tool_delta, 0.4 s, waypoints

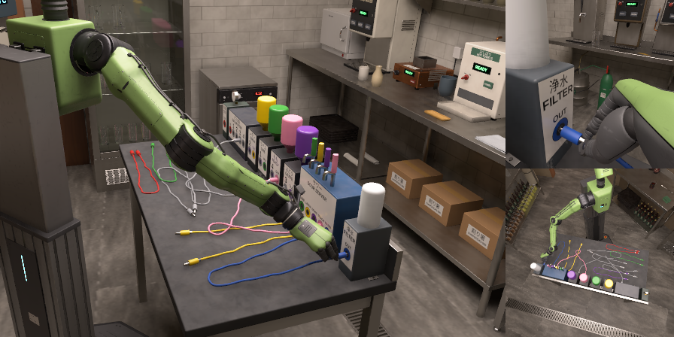R 245 770 1104, 52 84 14, 53 -19 -83, 0, tips 14 36 125, 16 53 126, 7 44 64, -10 42 57. Base. Camera 845, 2 42 91, 100 -4 0

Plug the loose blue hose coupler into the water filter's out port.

R520501507501500498500t504532486i507468483m500501498r500501499 B500500499
